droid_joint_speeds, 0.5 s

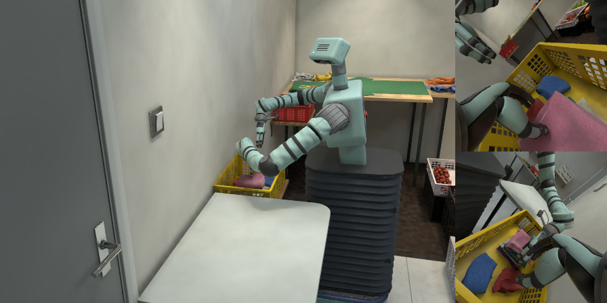R joints 57 59 -50 111 114 -71 -17, 438 -116 223, 1 4 -100, 0 100 4, 38, tips 13 14 105, 18 64 106, 4 64 105. L joints 54 31 -56 90 94 -67 -19, 454 -6 111, 0 -4 -100, 0 100 -4, 44, tips 12 -11 105, 18 -68 105, 3 -68 105. Torso joints 213. Base. Camera -11 1937 997, 27 -89 -36, -96 -28 -3

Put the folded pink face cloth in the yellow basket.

[0.00, 0.00, 0.00, 0.00, 0.00, 0.00, 0.00, 0.53, 0.000, 0.000, 0.000, 0.000, 0.000, 0.000, 0.000, 0.000, 0.000, 0.10, 0.05, 0.01, 0.12, 0.06, -0.08, 0.17, 0.45, 0.000, 0.000, 0.000, 0.000, 0.000, 0.000, 0.000, 0.000, 0.000, 0.000, 0.000, 0.000, 0.000]
